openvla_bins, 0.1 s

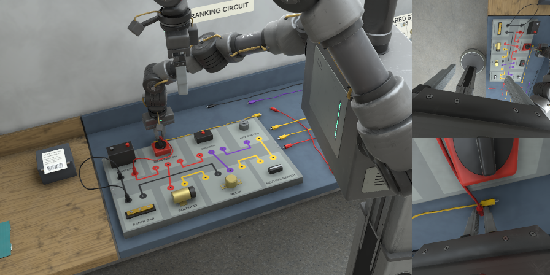R -178 -6 1798, 0 68 73, -93 26 -25, 13. L -57 -141 1048, 6 78 63, -12 -62 78, 110. Base. Camera 1135, -5 -78 -63

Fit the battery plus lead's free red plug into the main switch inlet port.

131 120 119 129 134 130 0 128 128 128 128 128 128 255 128 128 128
